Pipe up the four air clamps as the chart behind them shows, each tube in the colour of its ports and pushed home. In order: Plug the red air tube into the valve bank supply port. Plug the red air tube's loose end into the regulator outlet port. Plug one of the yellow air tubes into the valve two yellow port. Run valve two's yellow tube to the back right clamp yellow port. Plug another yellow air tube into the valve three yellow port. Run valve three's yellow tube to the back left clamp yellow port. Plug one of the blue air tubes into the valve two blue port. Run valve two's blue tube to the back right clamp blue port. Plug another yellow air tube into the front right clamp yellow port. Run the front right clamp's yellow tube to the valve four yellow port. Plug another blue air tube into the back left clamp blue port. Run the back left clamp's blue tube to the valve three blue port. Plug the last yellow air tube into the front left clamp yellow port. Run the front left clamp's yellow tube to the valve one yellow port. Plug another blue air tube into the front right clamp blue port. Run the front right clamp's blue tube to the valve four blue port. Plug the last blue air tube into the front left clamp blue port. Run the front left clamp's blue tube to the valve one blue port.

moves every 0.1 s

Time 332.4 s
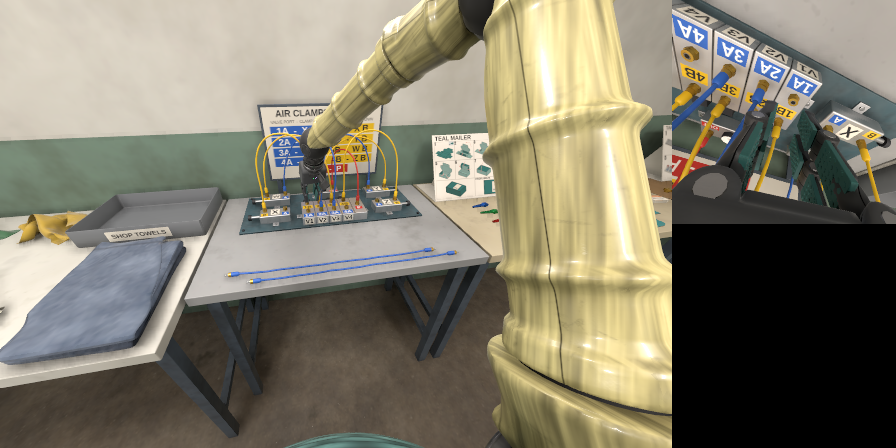C535 R475597437485590541407502463027e549482334 E482534

R518488463493490487500e519490486
R519492467492489486500
R523495471492489486500
R526497474492489486500
R529498475492489486500
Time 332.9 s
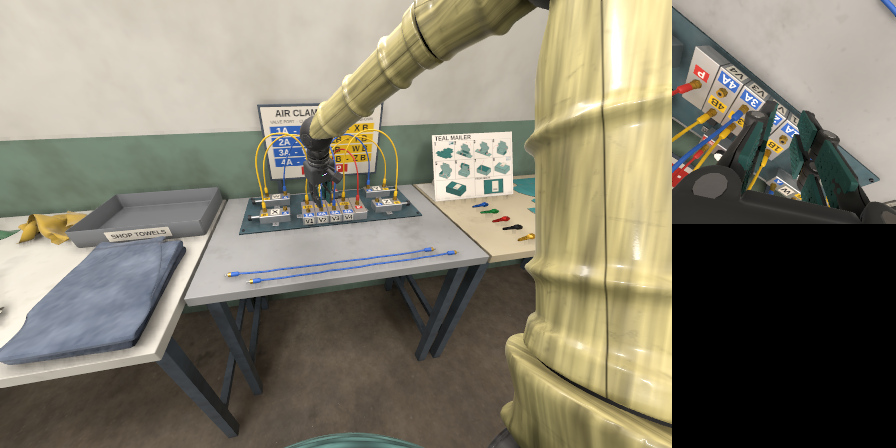C535 R488593420502596529419518445027e558477327 E482534

R530499476491490486500
R529499476492490486500e509497495
R529499477492489485500
R530499477492489486500
R530500479492489486500
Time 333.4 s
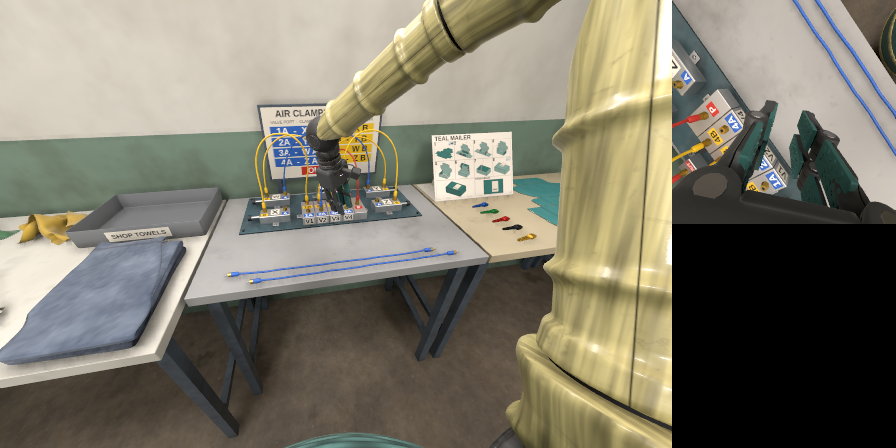C535 R504592407522596518438528427027e564475323 E482534

R531502483492490486500
R532504487492490485500e501499499
R534506491492489485500
R536507494492489486500
R536508495492490486500
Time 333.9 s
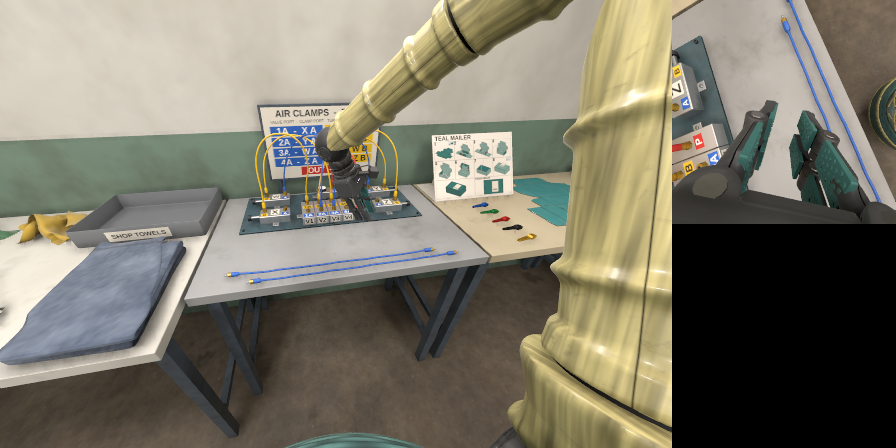C535 R523595401543589512462530413027e565474322 E482534

R535508496493490486500e497502504
R535509497493489486500e497503504
R536509496492489486500e496502504
R536508496493489486500e494502503
R535508496493489486500e494501503
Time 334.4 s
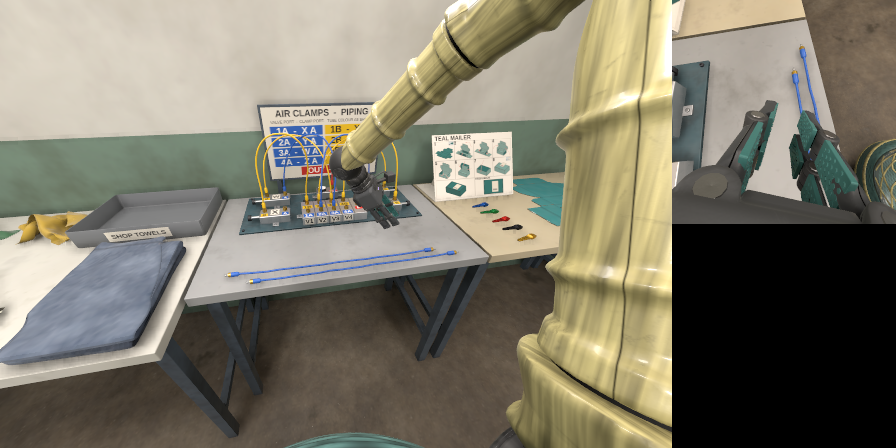C535 R542599399562577512488525404027e564475323 E482534

R535508495493490486500e493502504
R534509496493490486500e492502505
R535510496493489486500e491503505
R534511496493489486500e491504506
R532514496493489486500e489507511
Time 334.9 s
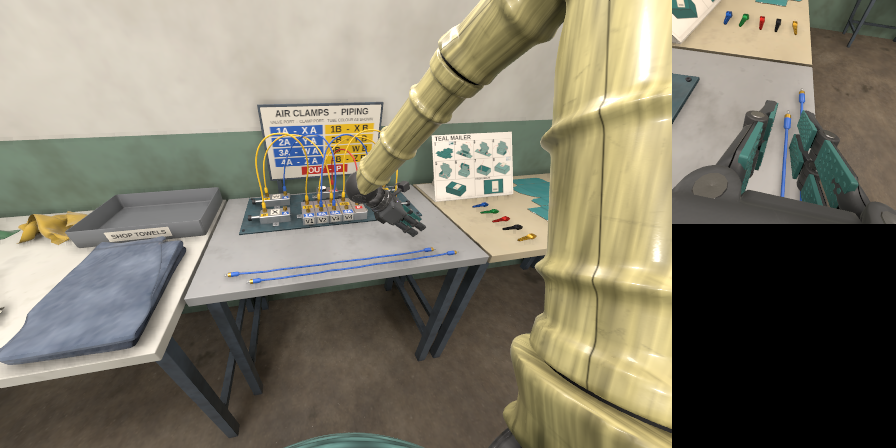C535 R562605397578561517512512401027e561476326 E482534

R529519498494490487500
R523527500495493490500
R515529502496495493500e487518525
R508519502498497496500e493513516
hold
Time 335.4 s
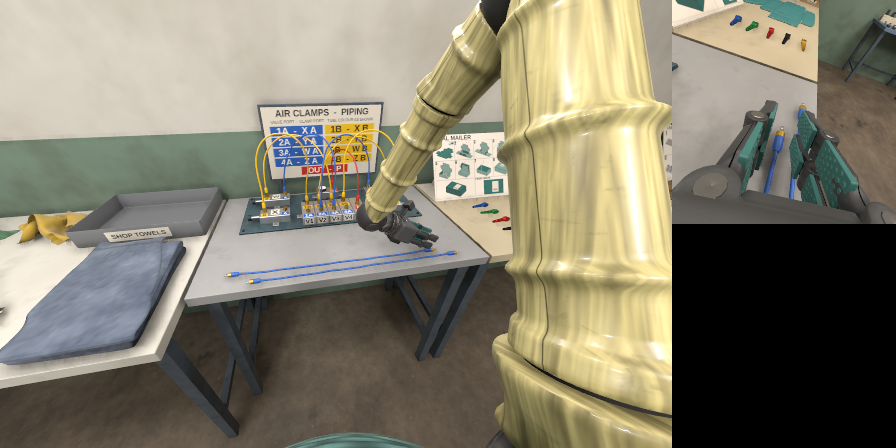C535 R573617397584549522525500403027e554483335 E482534

hold
hold
R504510500499503500494
R508518499499506500500
R508518500
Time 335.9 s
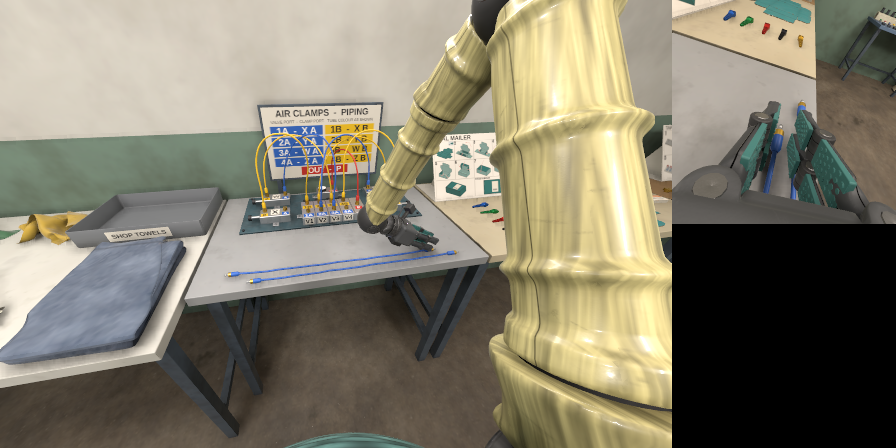C535 R575621397585549518521500402021e553486339 E482534

R504511501500502500500
R502505499e502505506
Re503501502
R500500500
hold
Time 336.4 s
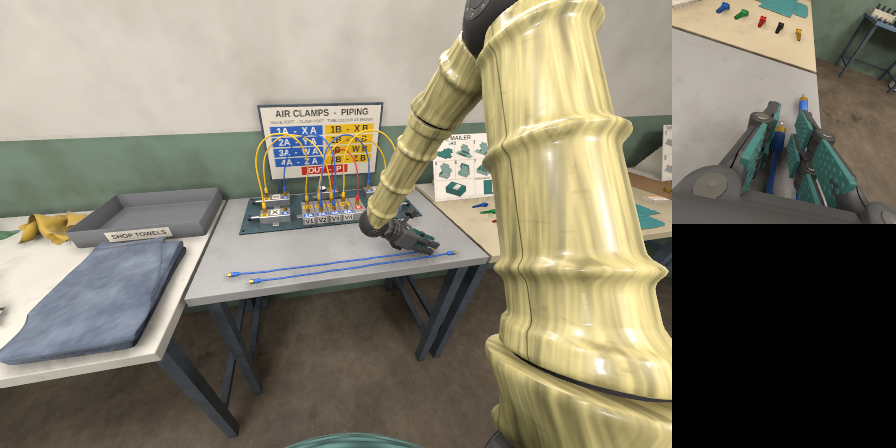C535 R576624398586549517519500402020e554488341 E482534

R500500500500500500479
hold
hold
hold
R500498500
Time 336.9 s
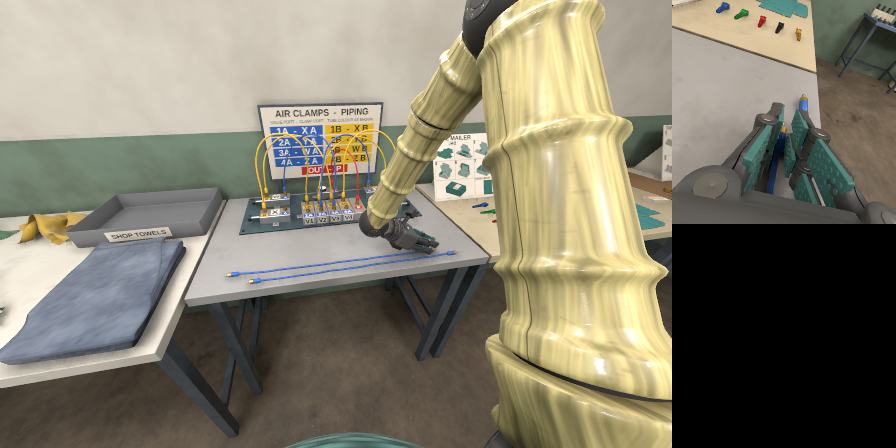C535 R576624398586549516519500402013e554488341 E482534

R502489503
R505478508500500502500e514488486
R511473520499500505500e528488483
R519474531499500507500e537492486
R523477538499500508500e540497489
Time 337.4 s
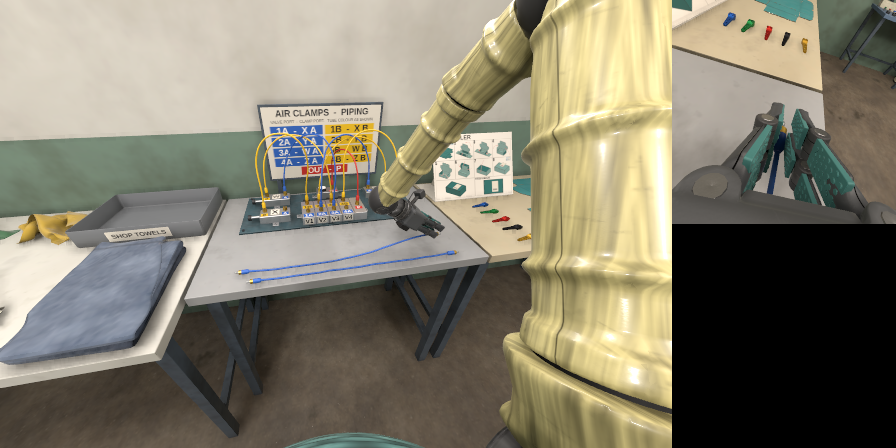C535 R582612408581556515519500402013e565484335 E482534

R524478540499499509500e539500492
R524478540499499509500e538504494
R525478541499500509500e537507497
R525479541498500509500e535510499
R523478540498499510500e533512500
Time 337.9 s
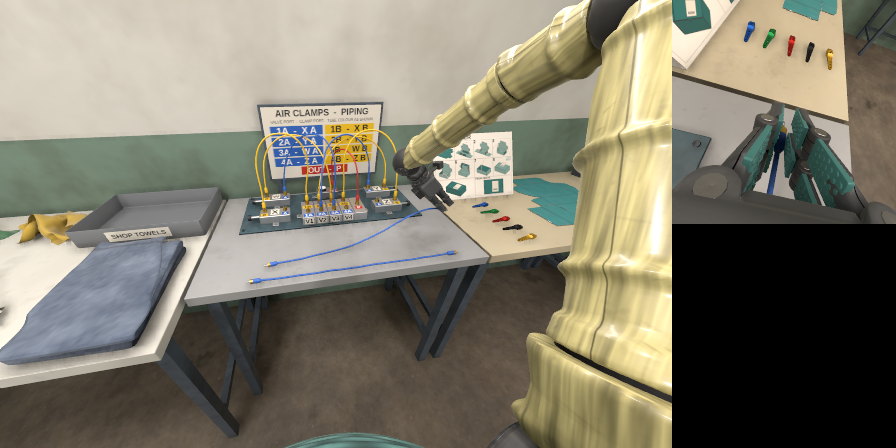C535 R595600431570570512519499402013e586487333 E482534

R516477536499499512500e534513499
R508477530498500515500
R498479521497500517500
R489484511498500518500
R485489506498500518500
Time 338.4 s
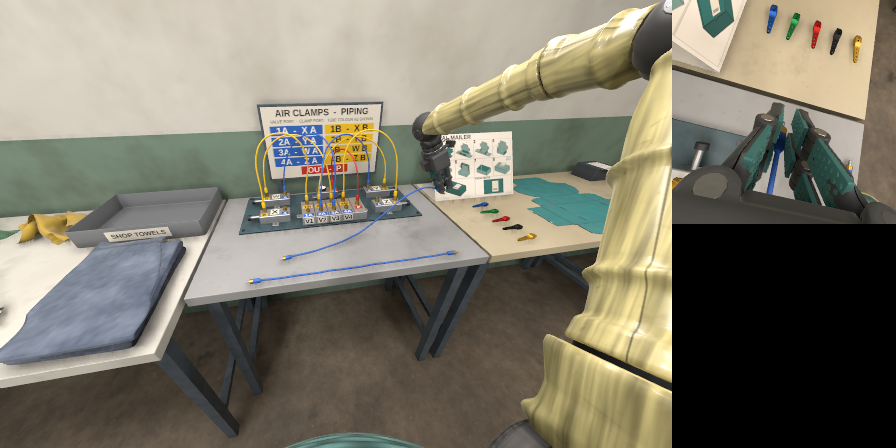C535 R596589443546589509519500402013e603493332 E482534

R485493504497500518500
R485498504497500518500e527519501
R486501504497500518500e527521502
R486502503497501518500e524521504
R484502503497502518500
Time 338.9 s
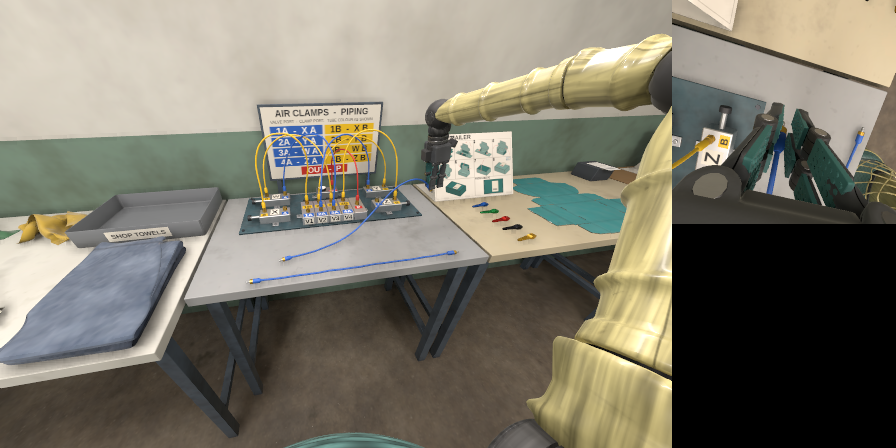C535 R588589446514599502518500402013e616503333 E482534

R482503503497503518500
R482503504497504518500
R480503503498505518500
R479504504498506518500
R477504508499509516500
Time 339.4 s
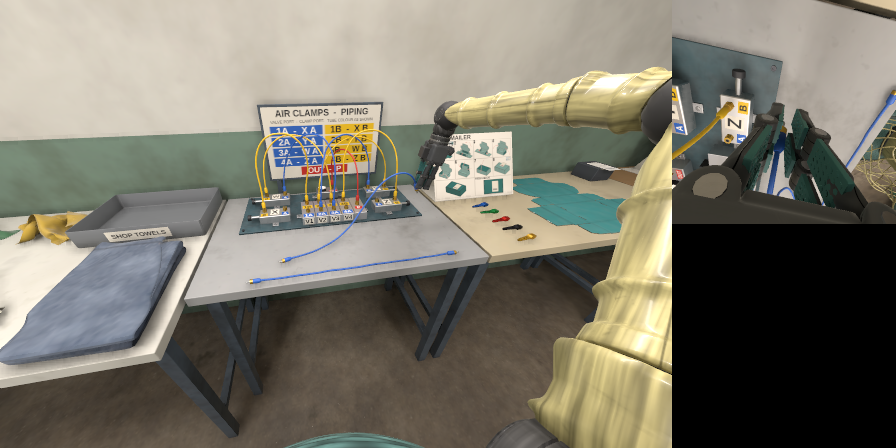C535 R577590448481598498509499400013e624513336 E482534

R474505514499511514500
R468504521500514511500
R464502526501516509500
R459502525501516509500
R459505522502514510500
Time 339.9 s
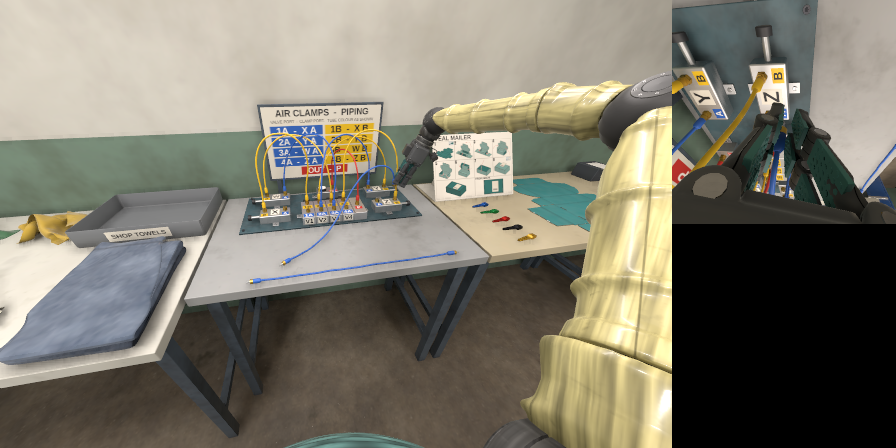C535 R559593460462592505483498401013e619518343 E482534

R463511518503511511500
R469515515503509511500
R481510508502505507500
R493503502e504507502
Re503503500
